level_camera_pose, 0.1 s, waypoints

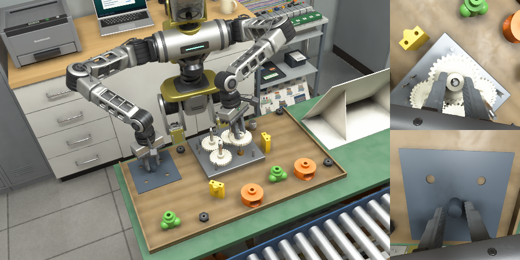R -253 1018 978, 0 100 0, -80 0 -59, 31. L 73 930 1018, 19 97 -15, -63 0 -78, 25. Base. Camera 1065, -6 66 75, 100 9 0
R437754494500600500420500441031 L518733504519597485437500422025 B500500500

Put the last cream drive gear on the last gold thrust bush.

R437756495500600500420500440031 L518742505520597485437500422014
